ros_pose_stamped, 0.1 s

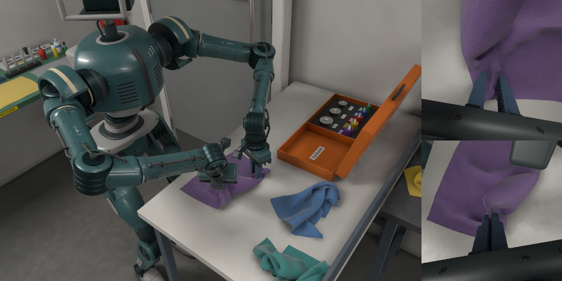R 422 -1 69, -22 36 -91, 85 52 0, 3. L 446 150 14, 0 1 -100, -93 36 0, 18. Base. Camera 968 -587 879, -55 56 -62, 76 64 -9
right_pose: {position: {x: 0.4224, y: -0.0012, z: 0.0686}, orientation: {x: -0.477, y: -0.852, z: -0.106, w: 0.188}}
right_gripper: {position: 0.0027}
left_pose: {position: {x: 0.4457, y: 0.1498, z: 0.0141}, orientation: {x: -0.565, y: 0.825, z: 0.003, w: 0.001}}
left_gripper: {position: 0.0177}
base: {forward: 0.0000, left: 0.0000, turn_left: 0.000}

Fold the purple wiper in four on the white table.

right_pose: {position: {x: 0.4227, y: -0.0012, z: 0.0684}, orientation: {x: -0.477, y: -0.852, z: -0.106, w: 0.188}}
right_gripper: {position: 0.0050}
left_pose: {position: {x: 0.4456, y: 0.1508, z: 0.0121}, orientation: {x: -0.565, y: 0.825, z: 0.003, w: 0.001}}
left_gripper: {position: 0.0087}
base: {forward: 0.0000, left: -0.0001, turn_left: 0.000}
